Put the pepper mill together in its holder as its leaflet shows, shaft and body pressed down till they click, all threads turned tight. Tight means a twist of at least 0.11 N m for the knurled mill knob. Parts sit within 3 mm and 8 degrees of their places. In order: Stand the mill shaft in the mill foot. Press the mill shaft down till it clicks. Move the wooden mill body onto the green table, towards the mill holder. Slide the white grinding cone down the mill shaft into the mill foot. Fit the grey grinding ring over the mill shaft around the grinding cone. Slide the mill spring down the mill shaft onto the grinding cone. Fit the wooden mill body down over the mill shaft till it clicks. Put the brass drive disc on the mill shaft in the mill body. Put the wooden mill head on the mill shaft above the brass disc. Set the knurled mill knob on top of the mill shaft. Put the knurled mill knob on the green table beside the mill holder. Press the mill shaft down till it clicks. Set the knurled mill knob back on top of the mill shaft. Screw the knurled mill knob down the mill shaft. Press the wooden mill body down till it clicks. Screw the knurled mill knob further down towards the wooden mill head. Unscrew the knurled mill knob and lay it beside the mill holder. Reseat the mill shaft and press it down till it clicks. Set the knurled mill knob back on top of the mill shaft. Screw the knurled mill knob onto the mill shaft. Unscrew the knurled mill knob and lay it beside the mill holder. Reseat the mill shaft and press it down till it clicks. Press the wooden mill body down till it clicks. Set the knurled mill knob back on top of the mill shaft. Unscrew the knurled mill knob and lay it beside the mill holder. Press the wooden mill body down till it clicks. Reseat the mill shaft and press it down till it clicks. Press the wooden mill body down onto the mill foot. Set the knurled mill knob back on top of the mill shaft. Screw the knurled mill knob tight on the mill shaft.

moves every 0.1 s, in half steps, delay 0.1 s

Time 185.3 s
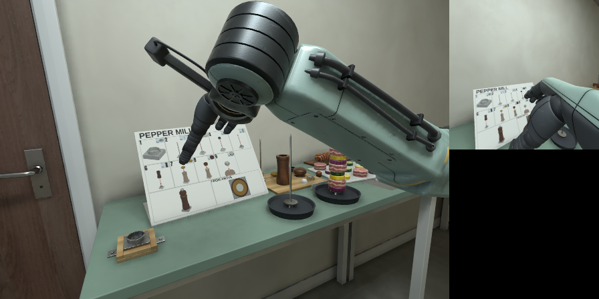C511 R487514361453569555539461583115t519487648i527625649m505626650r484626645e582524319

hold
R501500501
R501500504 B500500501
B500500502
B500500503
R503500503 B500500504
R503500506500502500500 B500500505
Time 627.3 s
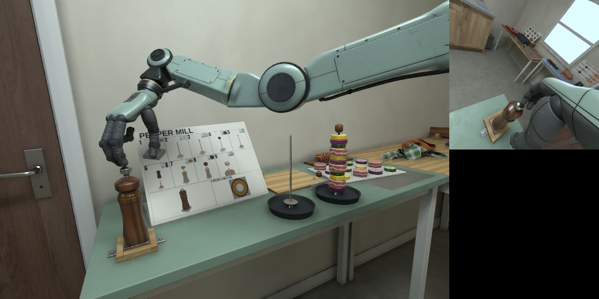C511 R444526381499600499439499420066t520513648i531599649m508598650r487548579e533493373

hold
R498516501
hold
Ri499498501
hold
hold
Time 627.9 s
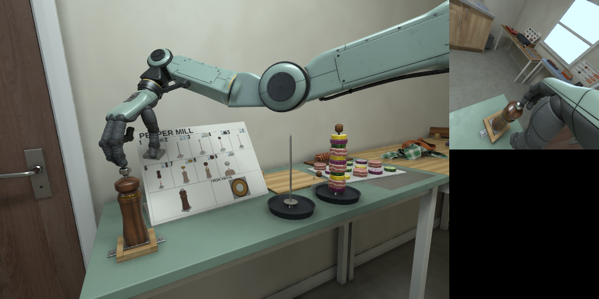C511 R444526381499600498439498420066t520513648i531599650m508598650r487548579e533492373

hold
R500518503i500498500
hold
R500520503
hold
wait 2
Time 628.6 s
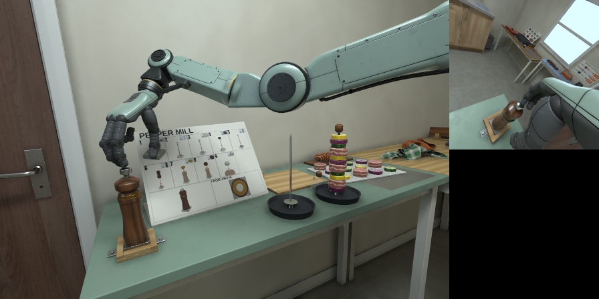C511 R444526381499600498439498420066t520513648i531599650m508598650r487548579e533493373

hold
hold
Ri500499500
hold
hold
hold
R498516501
R498514501
hold
R500514500
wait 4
R498512501
hold
R498510501
hold
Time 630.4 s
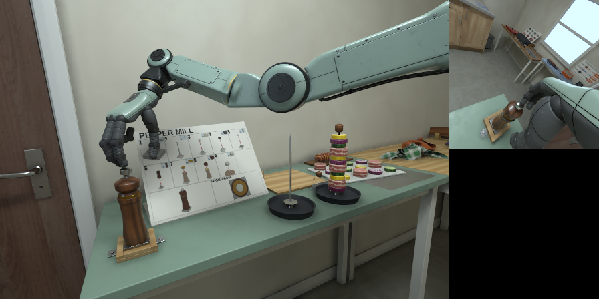C511 R444526381500600499439499420066t520513648i531598650m508598650r487548579e533493373

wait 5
R498508501
R499506498
R499506498
hold
hold
hold
hold
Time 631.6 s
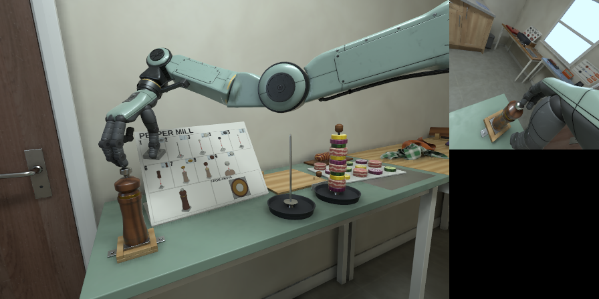C511 R444526381500600499439499420066t520513648i530598650m508598650r487548579e533492372

Ri499500500
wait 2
Ri500500501
hold
R498504501
Ri501500500
R499504498
hold
R500502500
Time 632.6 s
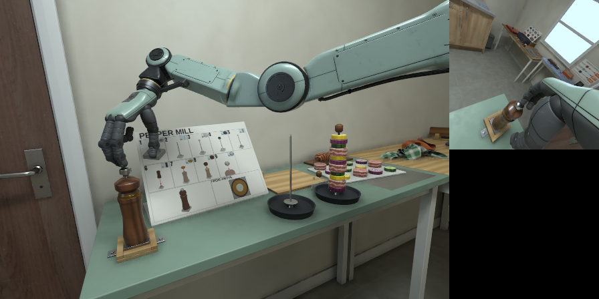C511 R444526381500600500439500420066t520513648i531598650m508598650r487548579e533492372

hold
hold
Ri500500499
hold
hold
Ri499501500
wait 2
R500500500
R500498500
R500496500
